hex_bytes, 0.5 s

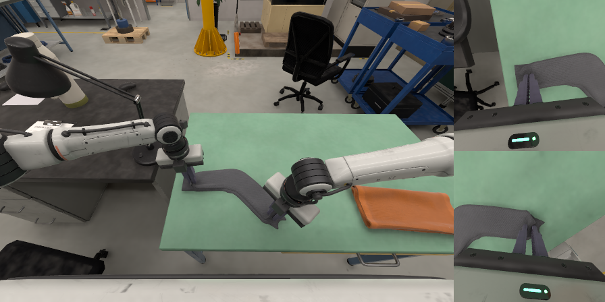R 150 539 172, -4 100 5, 62 7 -78, 13. L -127 538 295, 7 100 0, 99 -7 8, 3. Base. Head 0 52. Camera 705, 0 78 62, 100 0 0

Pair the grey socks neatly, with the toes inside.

7FD8997E282B7FB8098B380975E7E87C67FC8038A5800800800800800
